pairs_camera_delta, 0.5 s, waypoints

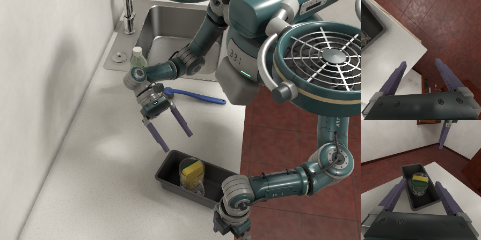R -9 61 1258, 56 82 -7, -76 48 -45, 80. L 121 305 1057, 0 67 74, 58 60 -55, 80. Camera 1144, 0 -67 -74

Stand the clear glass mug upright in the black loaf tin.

done
